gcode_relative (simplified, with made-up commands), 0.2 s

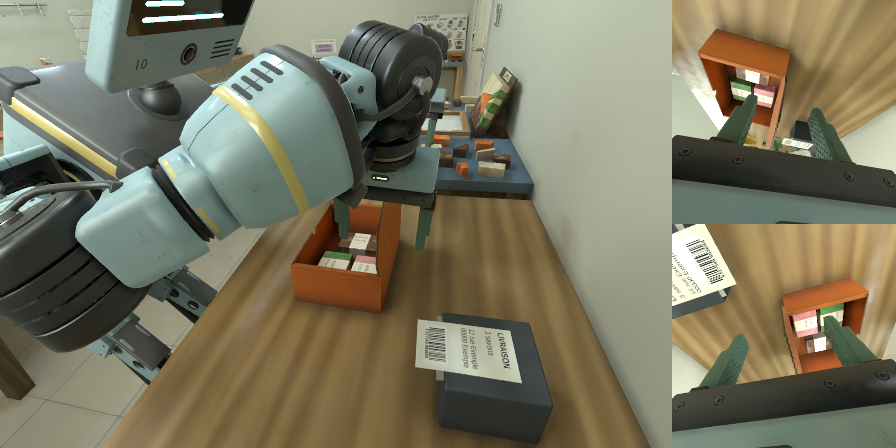R 576 -160 185, -5 23 -97, -100 0 6, 87. L 575 168 181, -4 -50 -87, 100 0 -5, 60. Base. Camera 642 -556 438, -26 82 -51, 96 28 -5

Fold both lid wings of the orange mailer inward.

T1 G91 G1 X0.0 Y0.0 Z0.0 A0.0 B0.0 C0.0 S47.4
T2 G91 G1 X0.0 Y0.0 Z0.0 A0.0 B0.0 C0.0 S19.8
